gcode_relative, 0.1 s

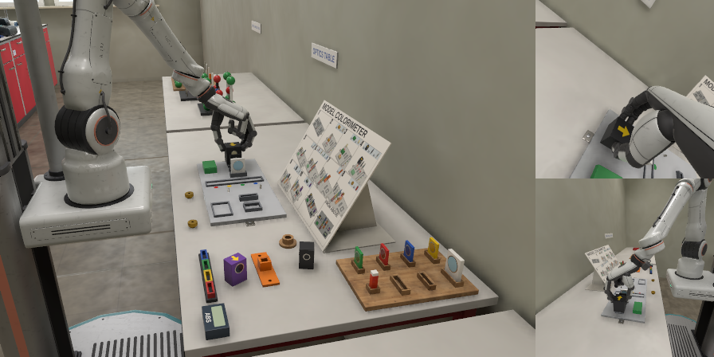R 459 331 85, 0 -1 -100, 100 0 0, 47, tips 21 32 176, 34 100 178, 9 100 178, -14 61 80, -31 59 72. Base. Camera 248 -1117 592, 21 89 -40, 97 -23 -1

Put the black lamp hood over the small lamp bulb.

G91 G1 X0.1 Y0.0 Z-2.7 A0.0 B0.0 C0.0 S32.2
